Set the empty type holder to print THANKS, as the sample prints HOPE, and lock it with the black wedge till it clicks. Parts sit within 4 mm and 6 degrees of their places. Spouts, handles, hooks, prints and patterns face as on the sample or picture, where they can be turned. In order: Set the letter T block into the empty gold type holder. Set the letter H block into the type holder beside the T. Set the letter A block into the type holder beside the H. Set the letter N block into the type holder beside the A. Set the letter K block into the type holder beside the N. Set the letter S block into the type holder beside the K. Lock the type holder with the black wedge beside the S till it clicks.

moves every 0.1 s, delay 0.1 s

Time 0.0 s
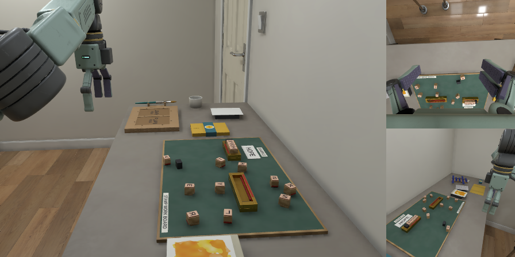C521 R434551437500600500498500600120e437518351

hold
B505500500
B517501500
B534503500
B547504500
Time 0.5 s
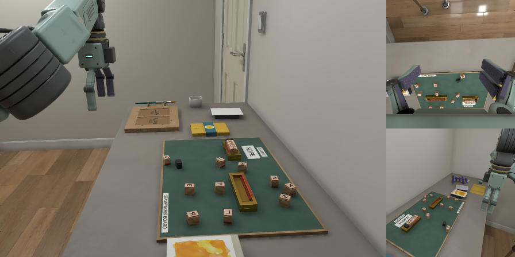C521 R440551438501600500498500600120e443518352

B554504500
B553504500
B547504500
B533503500
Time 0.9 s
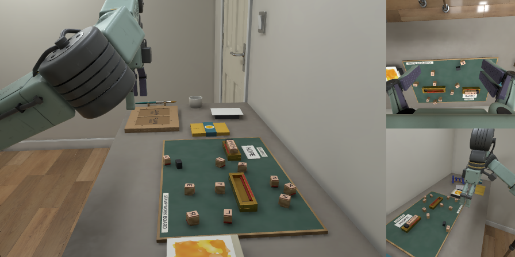C521 R463552440500600500498500600120e465518354

B515501500
hold
hold
hold
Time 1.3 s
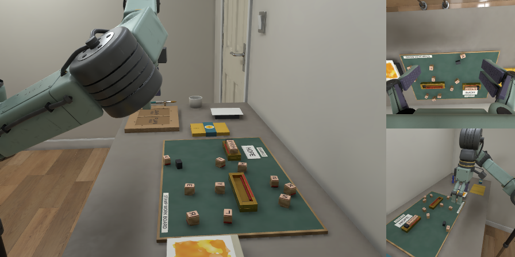C521 R466551440500600500498500600120e469518354

hold
hold
hold
R503500501500504500460
R507501502500511500460
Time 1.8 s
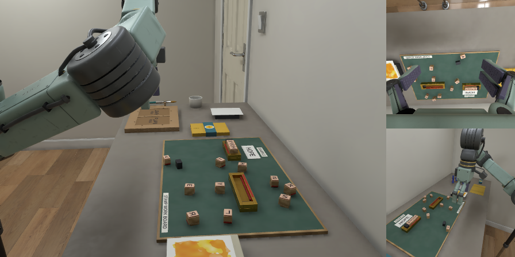C521 R466551440500600500498500600120e469517354

R517503504500524500460
R526506506500537500500
R533511507500548500500
R536516508500553499460e503501507
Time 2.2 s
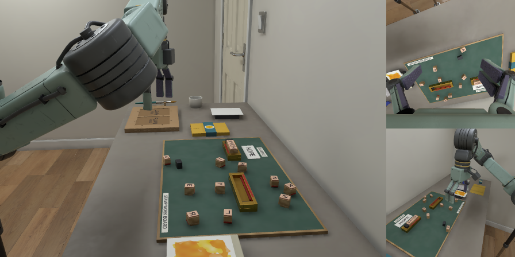C521 R473553442500600500530500595114e467515355

R537522509500554499460e507507509
R537528510501555500460e511516510
R538533509501556499460e511516510
R537537509500555499460
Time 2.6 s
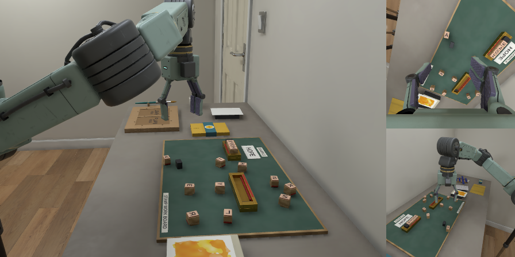C521 R490563446499600500593501536075e471518360

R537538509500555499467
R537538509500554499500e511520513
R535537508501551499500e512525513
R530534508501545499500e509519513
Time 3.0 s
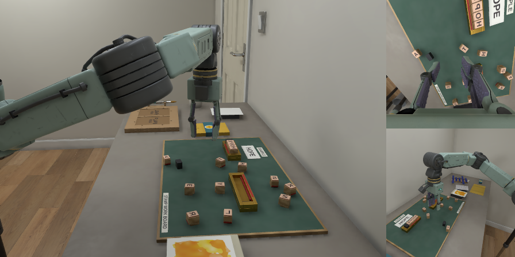C521 R504577449500600499595500468043e474522364

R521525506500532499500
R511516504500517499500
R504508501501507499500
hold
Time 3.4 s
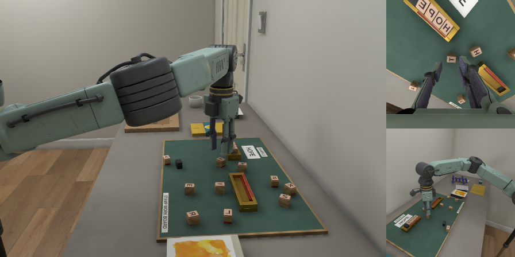C521 R513588451500600500569500427038e477528369

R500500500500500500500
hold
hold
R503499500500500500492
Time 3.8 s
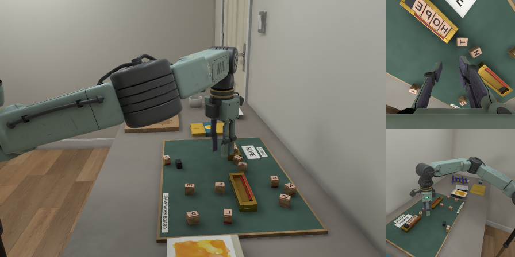C521 R513589451500600500568500427038e477528369

R506498501
R514498504
R521499506
R526501507
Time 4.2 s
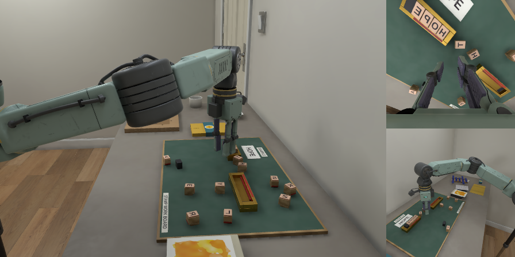C521 R516588452500600500568500427030e477529371

R525502506
R518502505500499499500
R510501503
hold
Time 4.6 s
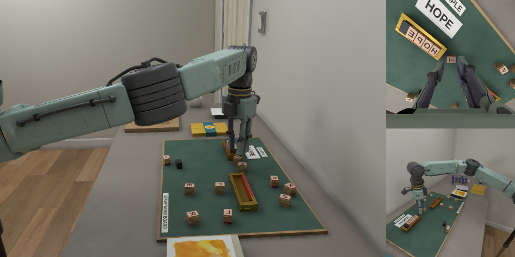C521 R526589454500600500569500427030e479531378

hold
R500500500
hold
hold
R502502502500499500500
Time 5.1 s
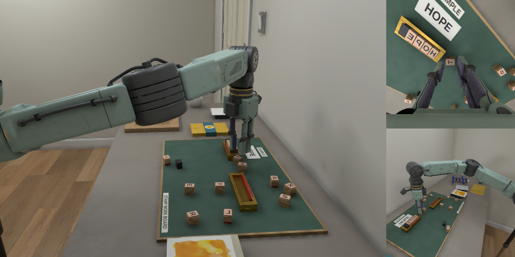C521 R527589455500600500569500427030e479531378

R503504504
R503508504500499500500
R502510502500499500500
R501511501
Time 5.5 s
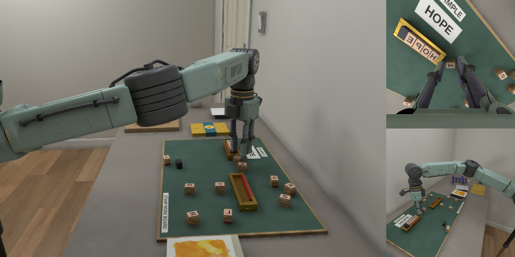C521 R528591456500600500570500428030e479532380

R500510501
R500506500
R500502500
hold
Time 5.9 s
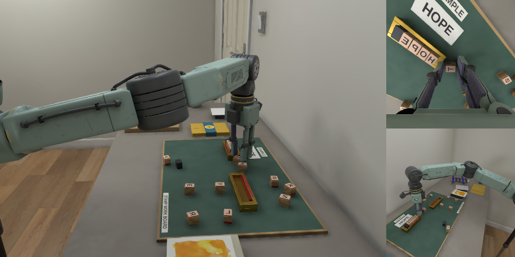C521 R528594456500600500570500429030e479534380

R500500500500500500491
hold
hold
hold
hold
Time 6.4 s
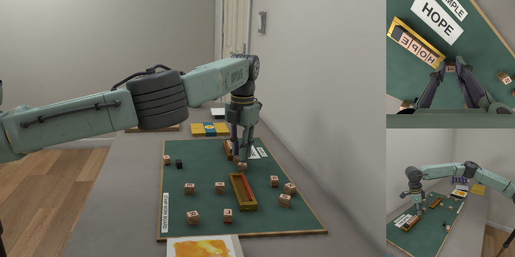C521 R528594456500600500570500429022e479534380

hold
R500500500500492500500
R500500500500484500500
R499500500500474500500
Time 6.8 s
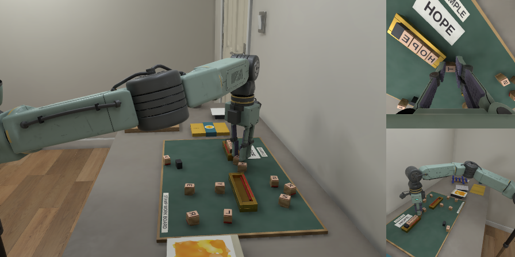C521 R528594456500600500577500437022e480534380

R499500500500466500500
R499500499500462500500
R500501498500462500500
R500501499500470500500
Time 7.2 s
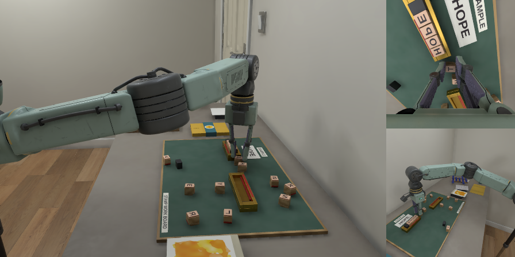C521 R528594456500600500599500483022e480536379

R500500499500479500500
R500500500500488500500
hold
hold
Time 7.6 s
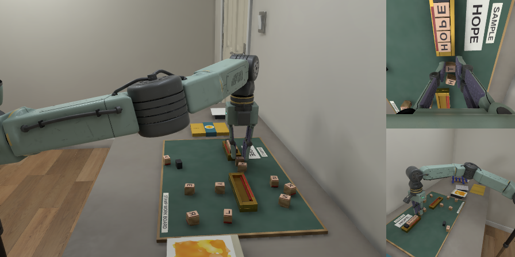C521 R528594455500600500600500503022e480536379

hold
R500500500500501500512
hold
R500500500500500500500
hold
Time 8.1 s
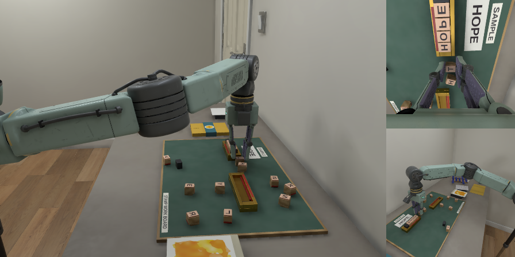C521 R528594456500600500600500503029e480536379

hold
hold
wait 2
R500501498
R500501495
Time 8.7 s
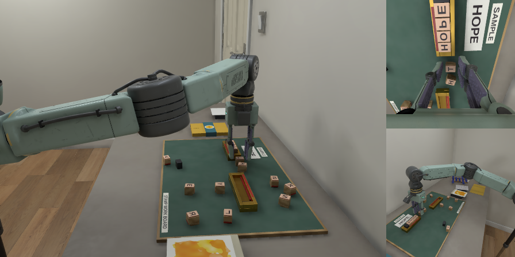C521 R528594456500600500600500503034e480536379

R500502494
R501504495
R501505497
R500505499
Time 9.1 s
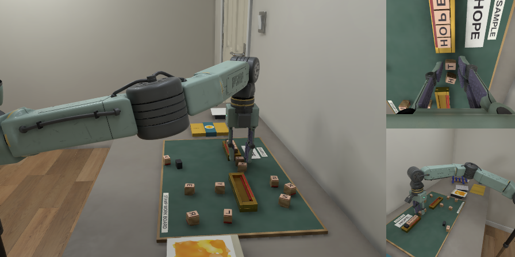C521 R528596453500600500600500503034e480537377

R500503500
hold
hold
R499500500500500500466
hold
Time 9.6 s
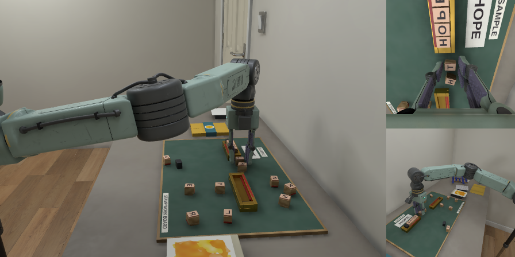C521 R528597453500600500600500503034e480537376

R500500500
hold
hold
hold
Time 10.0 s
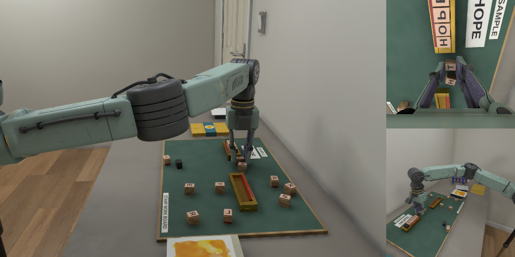C521 R528597453500600500600500503024e480537376

hold
hold
hold
hold
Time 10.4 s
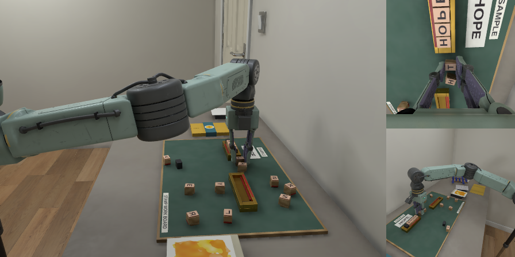C521 R528597453500600500600500503023e480537376

R500490500
R500480500
R499474498
R498477492
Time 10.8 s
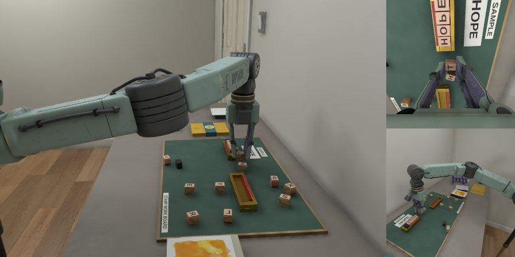C521 R528590453500600500600500503023e479534377

R497483476500499500500
R494490459500498500500
R492498447500498501500
R492504447500498501500
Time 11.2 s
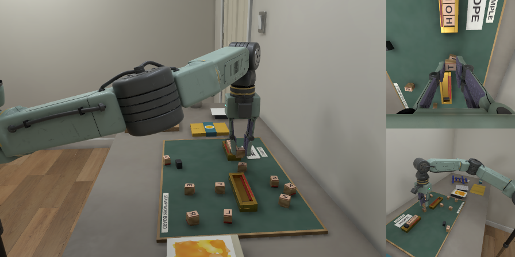C521 R526585441501600500600499505023e477531368

R494506460500498501500
R496504478
R498502491
hold
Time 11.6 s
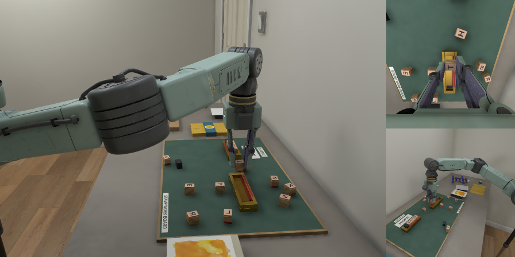C521 R523587427500600500600500507023e473531352

hold
hold
R500506501499500503500
R501512502499500506500
R502513501499500506500
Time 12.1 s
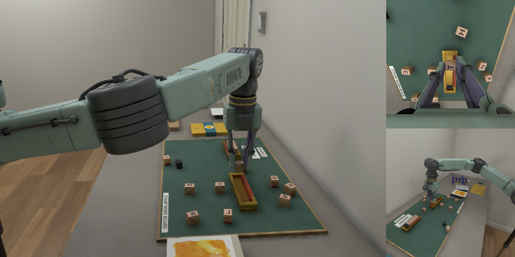C521 R523588427497600500600503507023e474533354

R502510500500500504500
R501506500500500502500
R500504501500500501500
R498502501
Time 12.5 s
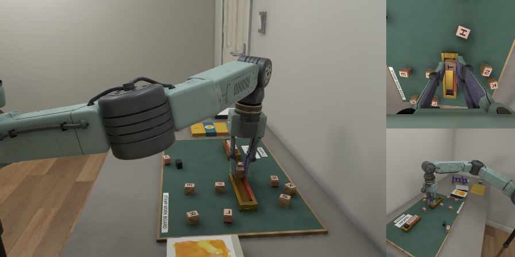C521 R524592427492600499599508507023e475535355

R497501501
R497502501500500498500
R498504501501500496500
R499504501501500494500
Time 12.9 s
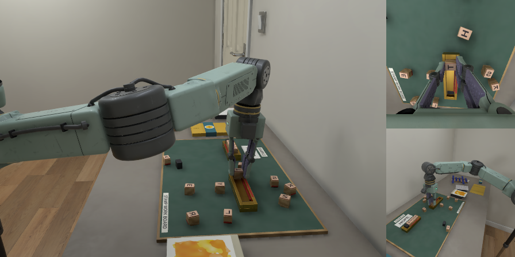C521 R523593427493600499599507507023e475535355

R499503501500500495500
R499502501500500497500
R500501501
hold
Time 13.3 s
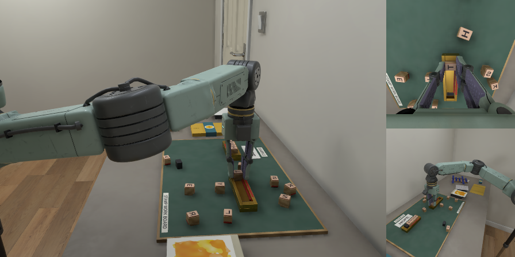C521 R523594427500600499600500507023e474535352

hold
R500500501500500500510
R500500501500500500508
hold
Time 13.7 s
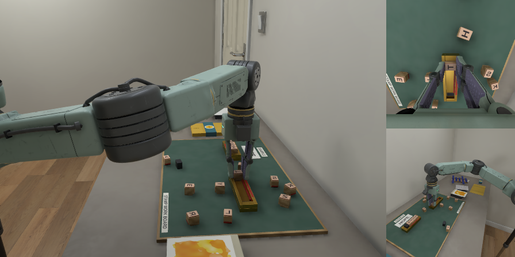C521 R523594428500600500600500507027e474535352

hold
hold
hold
R500496500
R500488500
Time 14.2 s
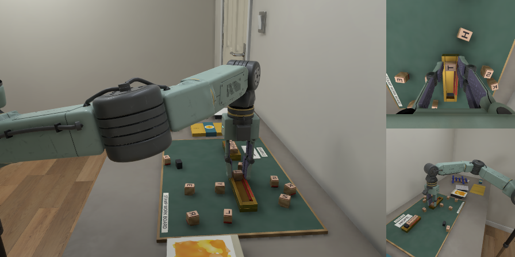C521 R523594428500600500600500507031e474534352

R501483503500501500507
R503484507500504500500
R505489514500508500500
R508497523500513500500
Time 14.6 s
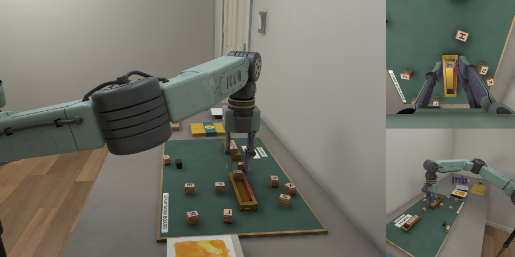C521 R524588430500600500600500503038e474532355

R509502529500516500500
R509503529500516499500
R507503523500513499500
R505502514500508499500
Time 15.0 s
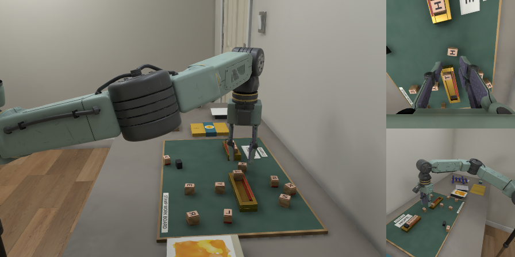C521 R527588441500600500598500481038e477532367

R503502507500504500500
hold
hold
hold
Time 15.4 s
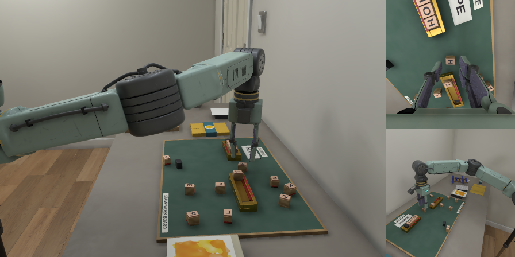C521 R528589444500600499597500476038e478532369

hold
R500508500
R500516500
R500520500
R500517500501500499500
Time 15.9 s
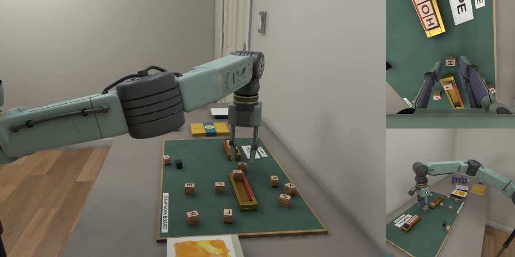C521 R528593444500600499597500476038e478535369

R499510500
R499503500500500500500
hold
R501500500500500500462
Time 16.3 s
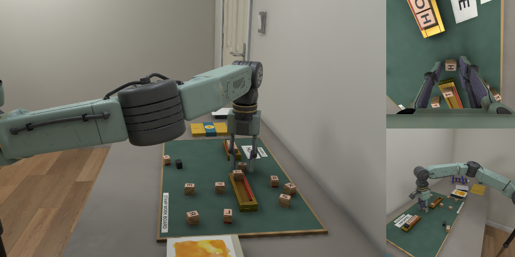C521 R528597444500600500597500476038e478536368

hold
hold
hold
hold
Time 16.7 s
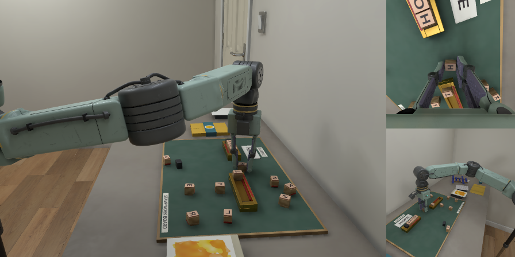C521 R528597444500600500597500476024e478536368

hold
hold
hold
hold
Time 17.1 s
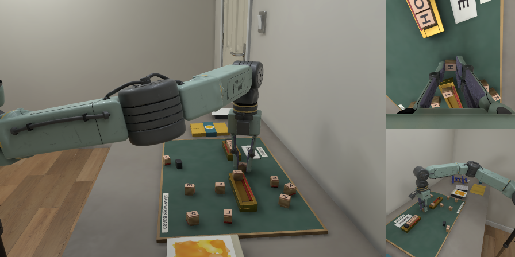C521 R528597444500600500597500476023e478536368

hold
R499490500
R499481500
R499475498
R499477493500498500500
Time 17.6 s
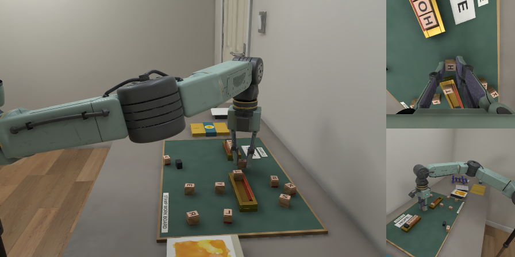C521 R528593444500600500597500476023e478534368

R497483481500492500500
R493491468500486501500
R492498458500483501500
R491503457500482500500
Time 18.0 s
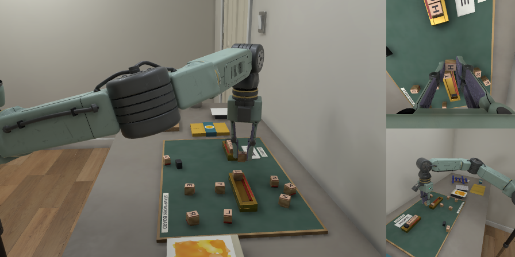C521 R527586436501600500599500486023e476530361

R493505468499486500500
R496504481499492501500
R498502493499497501500
R500501498500499500500
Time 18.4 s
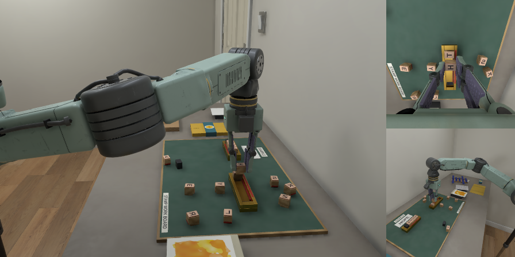C521 R524587423500600500600500506023e472531349

R500500500
hold
R500501501500500501500
R501505501500500503500
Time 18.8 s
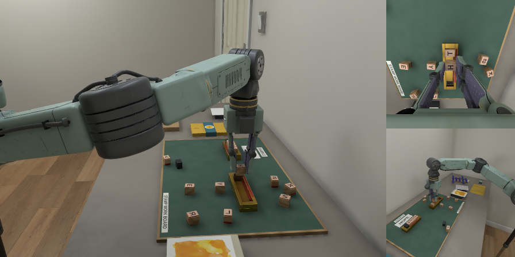C521 R523587422500600500600500507023e471531348

R502511501500500506500
R502512500499500506500
R502510499499500505500
R501506500
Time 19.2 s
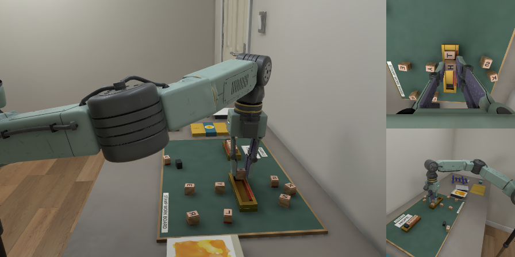C521 R524591422493600499599507507023e474535351

R500504501
R498502501
R497501501
R497502500500500498500
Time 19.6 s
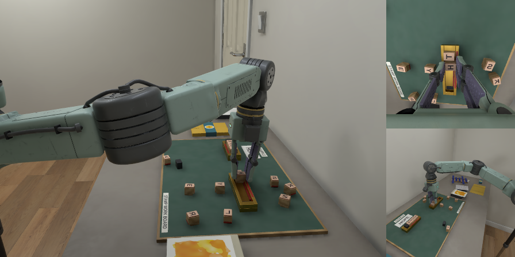C521 R524592423491600499599509507023e474535351

R498504501501500495500
R499504502501500494500
R499503502500500495500
R500502501500500497500
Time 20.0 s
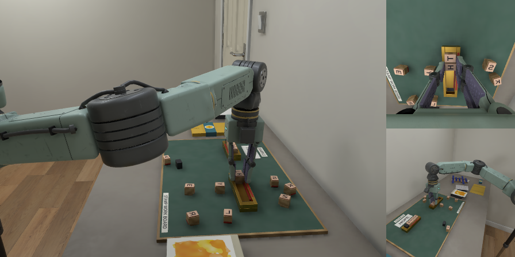C521 R523594423497600500600503507023e473535349

hold
hold
R500500500500500500510
R500500500500500500508
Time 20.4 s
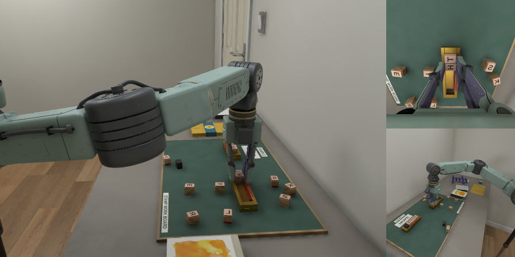C521 R523594423500600500600500507023e472535348

hold
hold
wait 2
R500499500
R500489500
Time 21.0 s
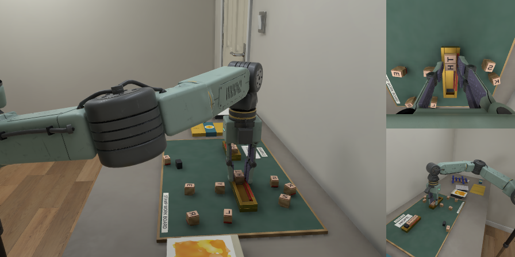C521 R523594423500600500600500507031e472535348

R498479501500501500503
R492476505500506500500
R484479511500513500500
R469487521500523500500
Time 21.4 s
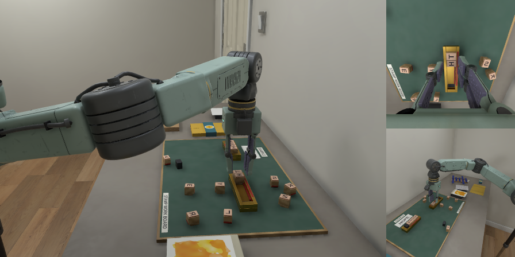C521 R521586424500600500600500501034e471530349

R456495529500533500500
R447501534500539500500
R445503535500541501500e503492514
R443505537500543501500e506498518
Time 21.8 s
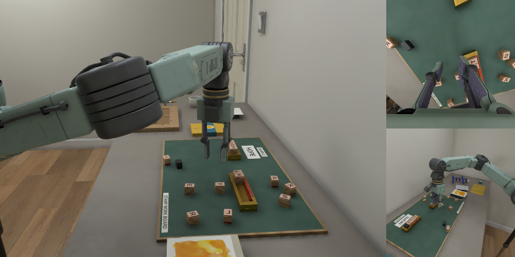C521 R502584437501600500589499455034e471524353

R445507536500542501500e509505521
R448508534500540501500e509505524
R455507529501535500500e506499524
R469506521501524500500e503496518
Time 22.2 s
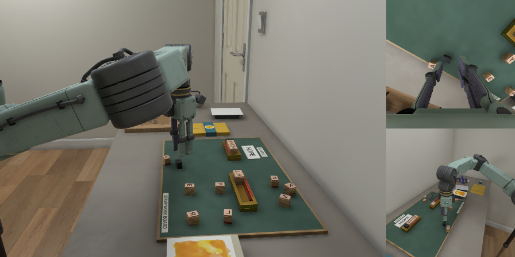C521 R480587452500600500550500413034e474524363

R482504512500514501500e502498511
R493502504500506501500
hold
R501500500
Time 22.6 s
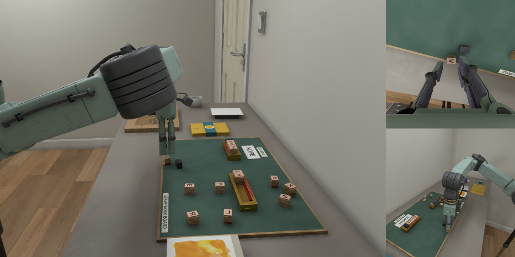C521 R473589456500600500533500406034e474523366

hold
R500501500
R500502500
R500505500
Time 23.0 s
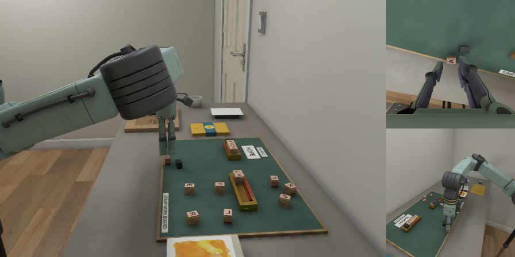C521 R473589456500600500533500406034e474523366

R500510500
R500515500
R501516500
R500514500
